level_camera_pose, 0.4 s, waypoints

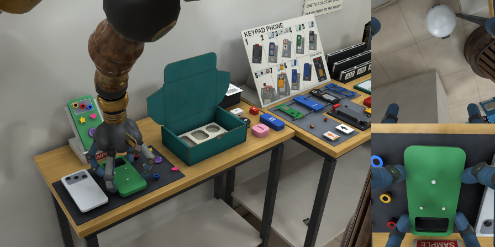R -184 678 832, 0 100 0, -99 0 16, 103, tips 0 -64 178, 62 5 178, 5 58 177, -65 -4 178. L -503 430 580, 0 100 0, 50 0 86, 195, tips 0 110 179, 110 0 179, 0 -110 179, -110 0 179. Camera 1552, 0 52 85, 100 0 0
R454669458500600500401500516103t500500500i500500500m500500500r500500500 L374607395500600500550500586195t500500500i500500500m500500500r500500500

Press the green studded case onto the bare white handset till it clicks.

R452664457500600500401500516088t500517496i473488494m490480495r530509493
